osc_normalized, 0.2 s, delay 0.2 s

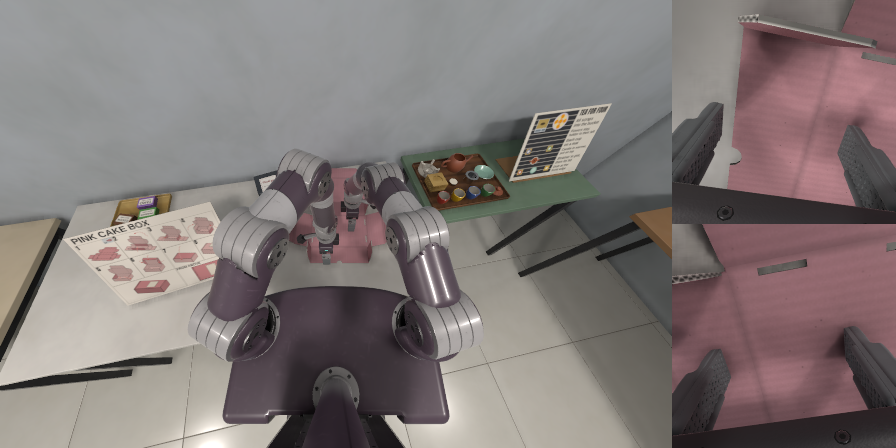R 523 -65 15, 0 0 -100, -100 -1 0, 93. L 366 36 35, 0 1 -100, 100 1 0, 94. Base. Head 0 60. Camera 8 0 861, 50 0 -87, 0 -100 0

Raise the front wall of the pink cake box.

[0.000, 0.000, 0.000, 0.000, 0.000, 0.000, -1.00, 0.001, 0.184, 0.003, 0.002, 0.036, 0.002, -1.00, 0.000, 0.000, 0.000, 0.000, 0.000]
